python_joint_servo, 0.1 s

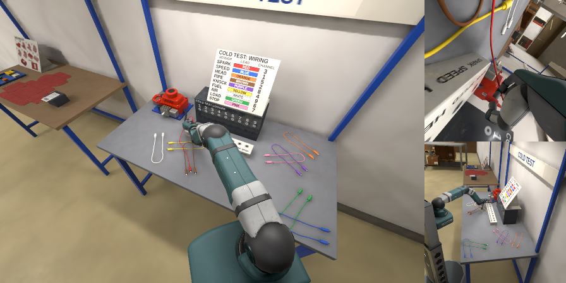R joints -7 79 63 -41 -82, 870 62 94, 83 -50 -24, 52 86 -1, 2, tips 18 33 107, 18 55 110, 6 45 62. Torso joints 747. Base. Head -15 49. Camera 16 153 856, 64 -17 -75, -26 -97 0
arm.servo_j([-0.115, 1.378, 1.105, -0.713, -1.432])
arm.gripper.move(0.002)
arm.move_thumb(0.018, 0.033, 0.107)
arm.move_index(0.018, 0.055, 0.110)
arm.move_middle(0.006, 0.045, 0.062)
torso.move(0.747)
base.move(0.000, 0.000, 0.000)
head.move(-0.259, 0.854)

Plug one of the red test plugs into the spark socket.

arm.gripper.move(0.000)
arm.move_thumb(0.019, 0.042, 0.102)
arm.move_index(0.021, 0.044, 0.103)
arm.move_middle(0.006, 0.045, 0.063)
head.move(-0.260, 0.855)
